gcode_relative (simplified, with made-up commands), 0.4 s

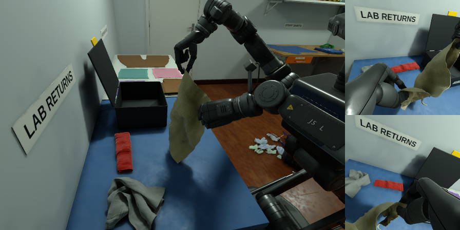R 573 -174 370, -1 23 -97, 96 -26 -7, 0, tips 15 41 123, 16 55 124, 6 45 63, -10 43 56, -22 42 51. L 533 -34 263, -1 -69 -73, -100 -2 3, 0, tips 15 -40 124, 17 -53 125, 7 -45 63, -10 -43 56, -22 -42 51. Base. Camera 749 437 577, -19 -82 -53, -98 19 5

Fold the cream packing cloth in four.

T1 G91 G1 X-26.7 Y-20.0 Z-5.4 A1.3 B0.2 C4.6 S0.0
T2 G91 G1 X-14.2 Y5.2 Z27.9 A9.4 B1.5 C-0.7 S0.0
